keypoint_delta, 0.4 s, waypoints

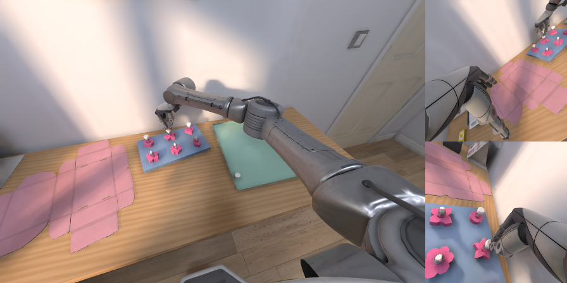R -223 500 617, 0 100 0, -97 0 25, 0, tips 17 41 134, 18 56 136, 7 47 80, -11 44 71. L -565 271 105, 0 100 0, 26 0 -97, 104, tips 9 10 133, 25 -112 135, 7 -113 135, -11 -113 131. Base. Head -15 44. Camera 596, 0 70 71, 100 0 0

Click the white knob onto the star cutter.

R501513500t501504500i500495498m500499500r500500500 L500500500500500500500500500 B500500500
